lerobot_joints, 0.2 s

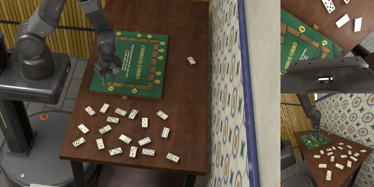R joints -12 39 120 1 21 61, 378 4 87, 0 1 -100, -77 -64 0, 33. Torso joints 480. Base. Camera 658 -1175 1373, -8 66 -75, 99 13 1
{"j1.pos": -12.0, "j2.pos": 39.1, "j3.pos": 120.3, "j4.pos": 1.5, "j5.pos": 20.6, "j6.pos": 60.8, "grip.pos": 30, "t1.pos": 480.0, "forward.pos": 0.0, "left.pos": 0.0, "turn_left.pos": 0.0}

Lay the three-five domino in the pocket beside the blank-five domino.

{"j1.pos": -3.9, "j2.pos": 40.0, "j3.pos": 117.9, "j4.pos": -0.2, "j5.pos": 22.1, "j6.pos": 41.3, "grip.pos": 30, "t1.pos": 480.0, "forward.pos": 0.0, "left.pos": 0.0, "turn_left.pos": 0.0}
